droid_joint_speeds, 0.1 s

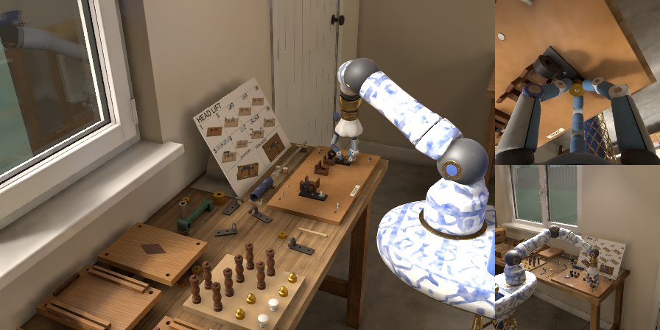R joints 18 61 -47 79 48 60 90, 456 -392 45, 1 0 -100, -96 -28 -1, 19, tips 0 -18 146, 14 9 145, -15 10 146. Torso joints 518. Base. Camera -14 1174 893, 43 -77 -47, -88 -46 -5

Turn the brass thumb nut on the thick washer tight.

[-0.17, 0.15, -0.33, 0.02, 0.32, 0.14, 2.08, 0.97, 0.000, -0.047, 0.021, 0.037, 0.021, 0.024, -0.040, 0.035, 0.030, 0.000, 0.000, 0.000, 0.00]
